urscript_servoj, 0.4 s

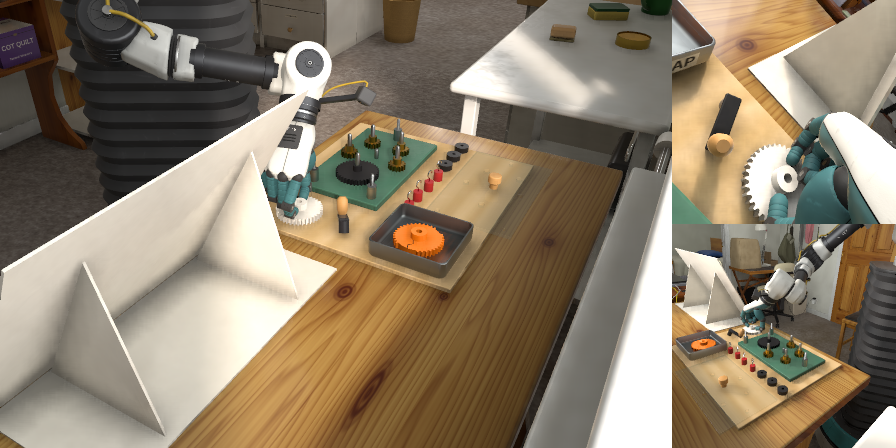R joints -14 47 96 11 -93 115, 274 -578 13, 0 0 -100, -29 -96 0, 18, tips 17 24 106, 17 70 107, 6 43 74, -10 40 66, -21 39 59. Torso joints 336. Base. Camera 305 -1421 550, 3 83 -56, 100 -3 1
servoj([-0.2419, 0.8145, 1.6793, 0.1966, -1.6213, 2.0008])
rq_move(208)
set_thumb([0.017, 0.024, 0.106])
set_index([0.017, 0.070, 0.107])
set_middle([0.006, 0.043, 0.074])
set_ring([-0.010, 0.040, 0.066])
set_little([-0.021, 0.039, 0.059])
set_torso([0.336])
set_base([0.000, 0.000, 0.0000])

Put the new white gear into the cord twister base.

servoj([-0.2428, 0.8128, 1.6777, 0.1981, -1.6197, 2.0015])
rq_move(224)
set_thumb([0.017, 0.025, 0.106])
set_index([0.018, 0.062, 0.108])
set_middle([0.006, 0.044, 0.074])
set_base([0.000, 0.000, -0.0004])
